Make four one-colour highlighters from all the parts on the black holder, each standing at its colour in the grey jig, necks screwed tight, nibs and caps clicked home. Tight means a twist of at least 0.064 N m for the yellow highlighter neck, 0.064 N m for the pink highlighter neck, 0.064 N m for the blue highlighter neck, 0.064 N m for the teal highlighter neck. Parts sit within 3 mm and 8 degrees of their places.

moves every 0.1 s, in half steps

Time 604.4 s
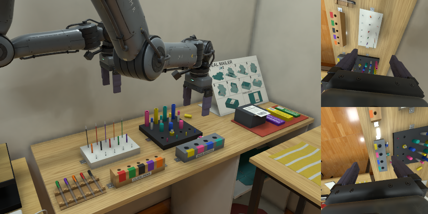C524 R532599470500600500445500583094e487532392 L451588493500600500445500583094e376541442

R500500500500500500460
R504498483500500500460 L493498481
R512496456500498500460 L487496454499500502500
R519496426 L479496427495502503500
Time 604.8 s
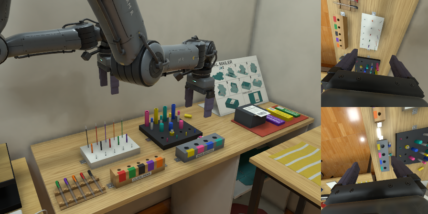C524 R534598463500600500444500583084e487534388 L449588486499600499445500583094e373540442

R526494403501498498460 L473496412495502503500
R529492390501496498460 L471494404495502505500
R530492384501496498463 L471494404495502505500
R533490387501496498500 L474492406493500504500
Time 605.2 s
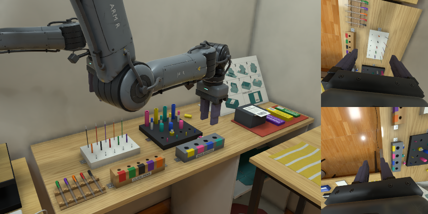C524 R540597442502600502442500582034e481541371 L444587468496600496446501584094e360535442

R531490386500496498500 L473494404493500504500
R531490388500496498500 L473494404495502505500
R531490388500496500500 L472492406495502505500
R531492388500496500500 L472494406493502504500
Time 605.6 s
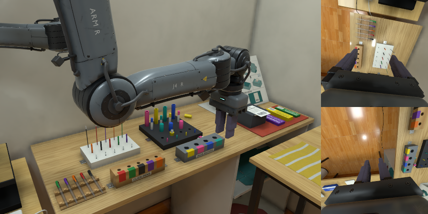C524 R547594417503600502439500580026e473544361 L437585447492599492446502584094e351530449

R531492388500496498500 L473494404493502504500
R531490388500496498500 L473492404493500506500
R531490388500496500500 L474492406495502505500
R531490386500496500500 L474494406495502503500
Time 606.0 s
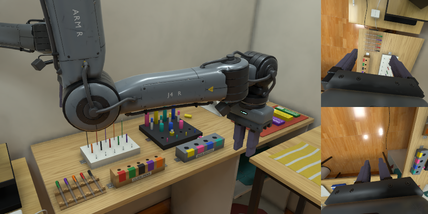C524 R554592388503600503437499577026e468544358 L430583423488599488448504585094e350530457

R531490386 L473494404493502504500
R531490388500496498500 L473494404493502506500
R531490388 L475494403493500506500
R531490388498496500500 L478494415495500503500
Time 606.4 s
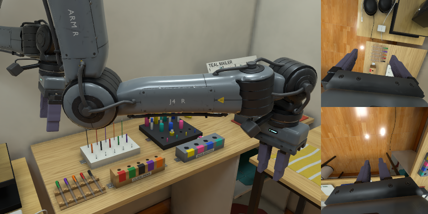C524 R560590366504600504435500576026e469544360 L425582404485598484448506585094e355533459

R529490390498496500500 L482494432495502503500
R527490407 L490496457
R519494432500498500500 L497498480498500500500
R512498462
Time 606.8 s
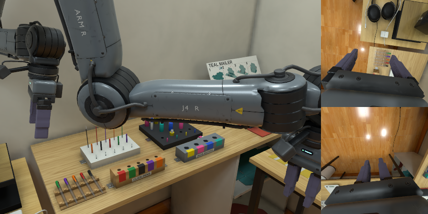C524 R566588345503600504433499574026e476544360 L422581394484597482448507585094e358535457

R503498487
hold
hold
hold
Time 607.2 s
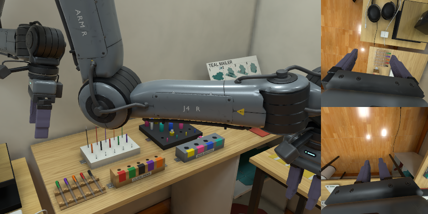C524 R566588344503600504433500574026e477544360 L422581394483597482448507585094e358535457

B500500502
B500500507
B500500515
B500500523
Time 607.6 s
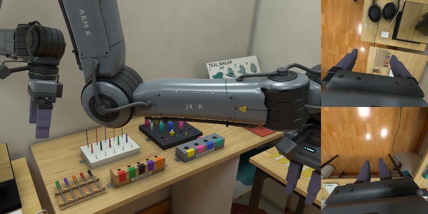C524 R568588349503600504430500572026e478544361 L422581394484597481446507584094e357535455

B499499530
B499499536
B499499542
B500499549
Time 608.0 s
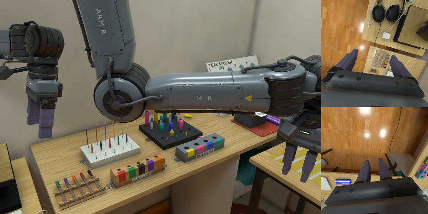C524 R573588366503600504422500563026e482544366 L423581393486597480436507577094e351535447

B500499555
B499500560
B499500565
L498500500 B499499570
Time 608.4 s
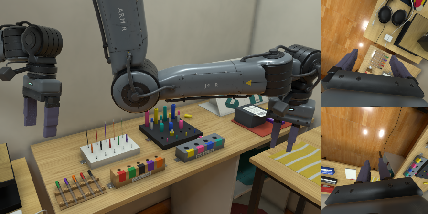C524 R576588390502600504413500550026e487544377 L423581393490597478424507565094e343535433

R502500500 B499498573
B499498576
B499499578
B499499580
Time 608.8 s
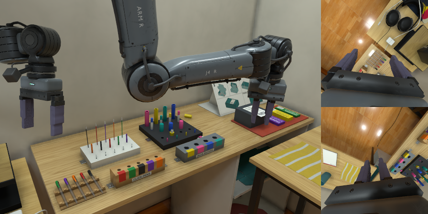C524 R573588430501600505403500525026e490544392 L425581393496597476410507543094e338535413

B499499582
B499499583
B499499582
B499499581
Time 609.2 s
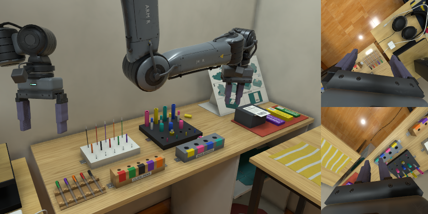C524 R560588466500600505400500500026e490544408 L426581393502597476402507519094e337535390

B499499579
B499499577
B498499575
B498499571
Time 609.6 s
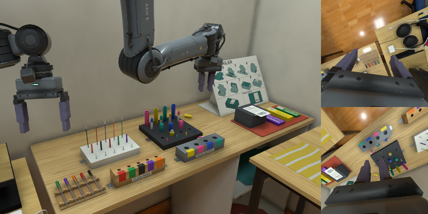C524 R541588496499600505403500476026e485544423 L428581393508597477400507495094e341535369

B499498567
B500498563
B500499558
B499500552
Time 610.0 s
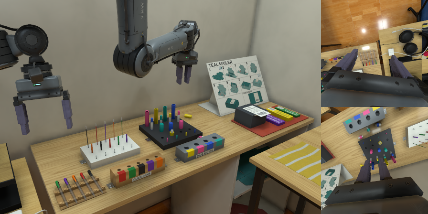C524 R520588516498600504409500458026e480544434 L429581393512597479403507476094e349535353

B499500546
B499499540
B500499533
B500500526
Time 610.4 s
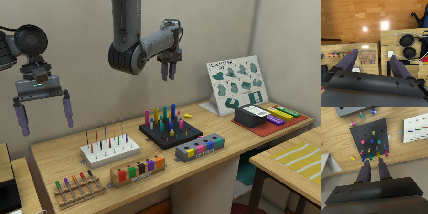C524 R507588525497600504414500449026e475544441 L430581393514597480406507466094e355535343

B500500519
B499500512
hold
hold
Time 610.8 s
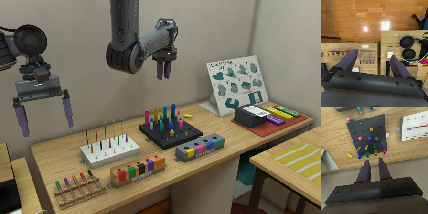C524 R502588528497600504416500445026e473544442 L430581393515597481408507462094e358535340

hold
hold
hold
R500504500 L500504500
R500512500e500512500 L500512500e500512500
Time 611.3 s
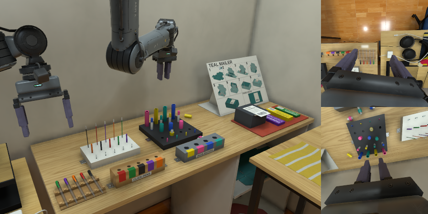C524 R502589528497600504416500446026e473544442 L430582393515597481408507463094e357535341

R500526500e500528500 L500526500e500528500
R500538500e500540500 L500538500e500540500
R500548500e502542500 L500548500e500542500
R500550500e501542498 L500550500e498542500
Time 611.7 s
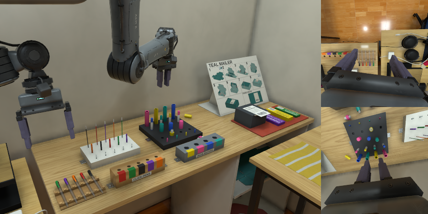C524 R502597528497600504416500446026e473551442 L430590394515597481408507463094e357543341

R500546500e501542498 L500546500e498540500
R500542500e500540500 L500542500e500540500
R500540500e500540500 L500540500e500540500
R500538500e500540500 L500538500e500540500
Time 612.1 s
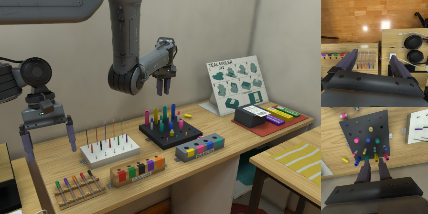C524 R502608528497600504416500446026e473560442 L430601393515597481408507463094e357552341

R500536500e500540500 L500538500e500540500
R500538500e500540500 L500538500e500540500
R500540500e500540500 L500538500e500540500
R500540500e500540502 L500538500e500540500
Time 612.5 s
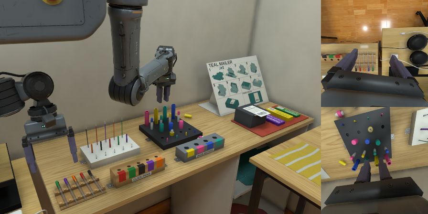C524 R502616528497600504416500445026e473569442 L430609393515597481408507463094e357561341

R500538500e499540502 L500538500e500540500
R500530500e499540502 L500532500e502540500
R500520500e497532503 L500520500e502532500
hold
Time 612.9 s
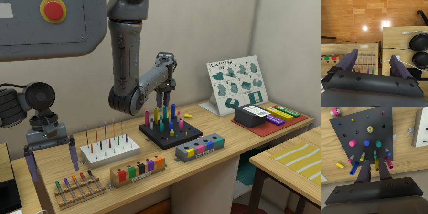C524 R502622528497600504416500445026e473577442 L430615393515597481408507463094e357569341

hold
hold
hold
hold
R495516503498500499500
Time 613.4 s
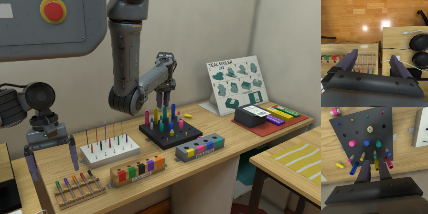C524 R502622528497600504416500445026e473578442 L430615393515597481408507463094e358569341

R491534506495498495500
R495540503495498495500
R500538500495498497500
R502524500
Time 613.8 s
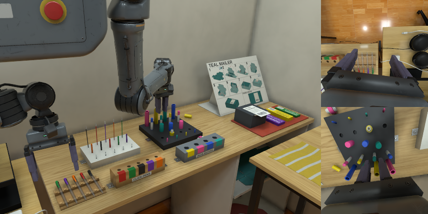C524 R501630529500600500417500444026e478578442 L430615393515597481408507463094e357569341

R500508500
hold
hold
R500518500
R499532502502502500500
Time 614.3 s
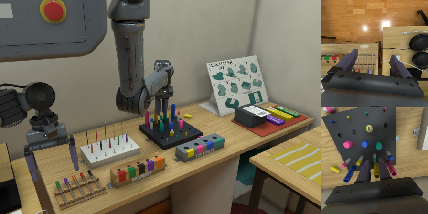C524 R501631529500600500417500444026e478578442 L430615393515597481408507463094e357569341

R498526500
R500512500
hold
hold
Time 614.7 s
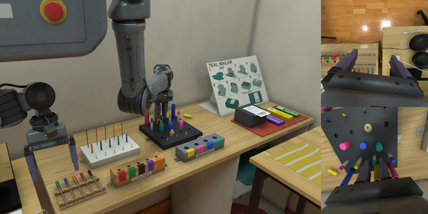C524 R501636529500600500416501445026e479578441 L430615394515597481408507463094e357569341

R500500500500500502483
hold
hold
hold
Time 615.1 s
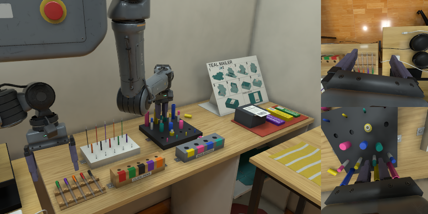C524 R501636529499600501416500445018e479578442 L430615393515597481408507463094e357569341

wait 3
R500500500500500500497
hold
hold
R500478500
R500456500500496500500
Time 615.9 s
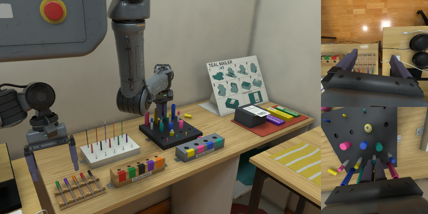C524 R501636529499600501416500445011e478578442 L430615393515597481408507463094e357569341

R500440502500474500500
R501432504498450500500
R503424514498432500500
R506422525500420500500
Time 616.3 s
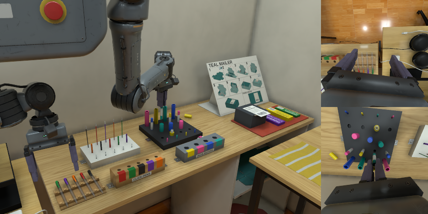C524 R501622529499600500434500425011e473577447 L430615393515597481408507463094e357569341

R511438547500416500500
R517460564500420500500
R519482563500434500500
R516498550500450500500
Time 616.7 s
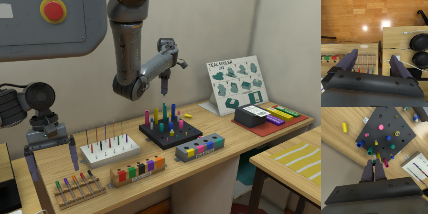C524 R504610541499600500489500401011e474572463 L430615394515597481408507463094e357569341

R508508527500472500500
R502512508
hold
hold
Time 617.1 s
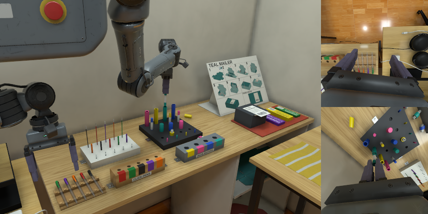C524 R506611546499600499507499400011e476571466 L430615394515597481408507463094e357569341

hold
R500502500
R500504500500500498500
R500508500
R500512500
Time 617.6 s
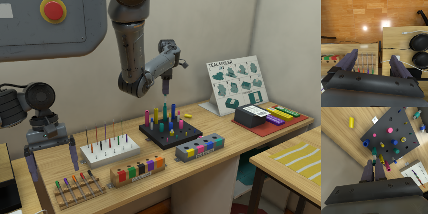C524 R506612546500600499507499400011e477571465 L430615393515597481408507463094e357569341

hold
hold
hold
R500516500
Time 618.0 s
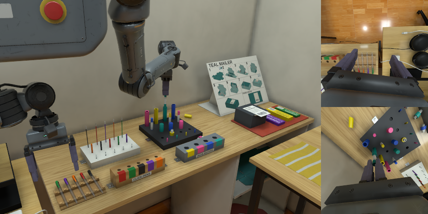C524 R506613546500600499507499400011e478571465 L430615394515597481408507463094e357569341

R500532500500500502500
R500544498
R500548500
R500548500
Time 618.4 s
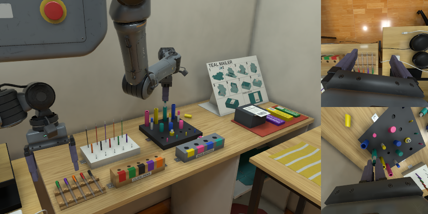C524 R506621546499600500506500400011e481572463 L430615393515597481408507463094e357569341

R500542500
R500528500
R500516500
hold
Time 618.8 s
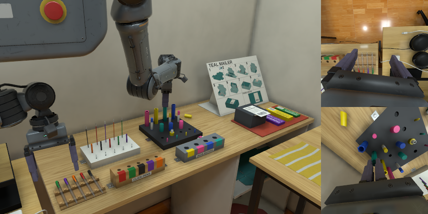C524 R506629546499600500507500400011e485572461 L430615393515597481408507463094e357569341

hold
hold
R500500500500500500521
hold
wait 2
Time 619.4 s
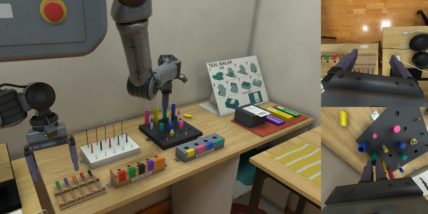C524 R506629546499600500507500400020e485572461 L430615393515597481408507463094e357569341

hold
hold
hold
hold
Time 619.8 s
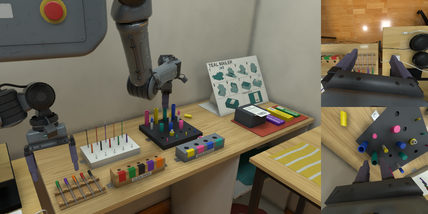C524 R506629546499600500507500400032e485572461 L430615393515597481408507463094e357569341

hold
hold
R500512500
R500524500500500498500
R500528500
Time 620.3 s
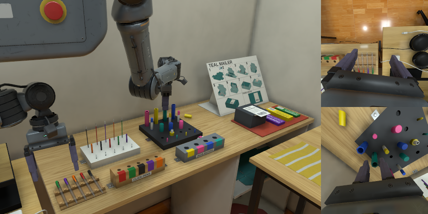C524 R506632546500600499506499400032e486572461 L430615393515597481408507463094e357569341

R500526500
R500518500502500500500
R500510500
R500504500
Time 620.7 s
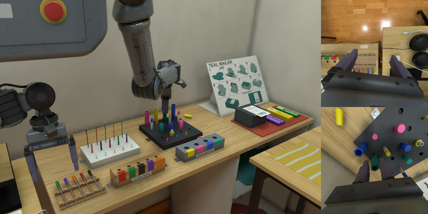C524 R506636546500600500507500400032e488572460 L430615393515597481408507463094e357569341

hold
R500500500500500500482
hold
R500500500
hold
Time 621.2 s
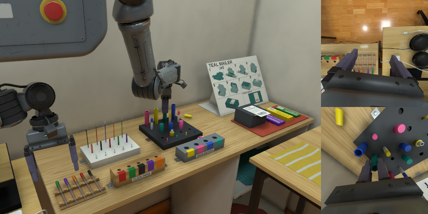C524 R506636546500600500507500400018e489572460 L430615393515597481408507463094e357569341

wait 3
R500500500500500500494
hold
hold
R500470500
R500440500
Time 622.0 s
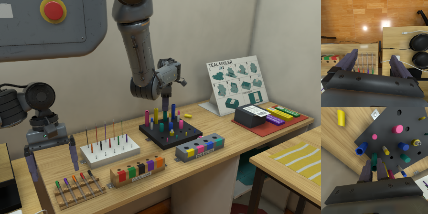C524 R506631546500600500506500400018e487572460 L430615393515597481408507463094e357569341

R500424502
R503422497498504500500
R517430484498520500500
R535444467500536500500
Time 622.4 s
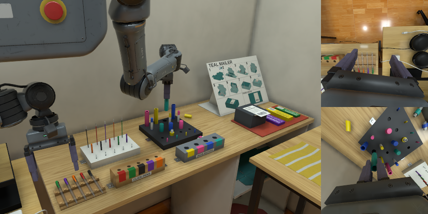C524 R507617544500600500500500400018e479572463 L430615394515597481408507463094e357569341

R557472447500542500500
R573496433498544500500
R578510428498542500500
R578516430500540498500
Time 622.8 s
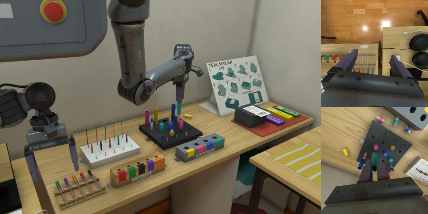C524 R524615529499600500464500407018e478574457 L430615393515597481408507463094e358569341

R578520430500538498500
R578518430500538500500
R578516430500538500500
R578518430500538498500
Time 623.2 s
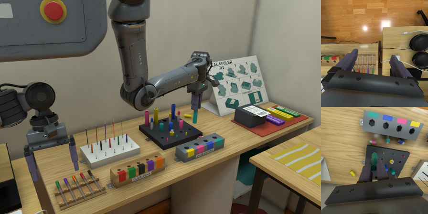C524 R541619513500600500438500421018e481576450 L430615394515597481408507463094e358569341

R578518430500538498500
R576518431498538500500
R566518439498534500500
R552518453500528498500
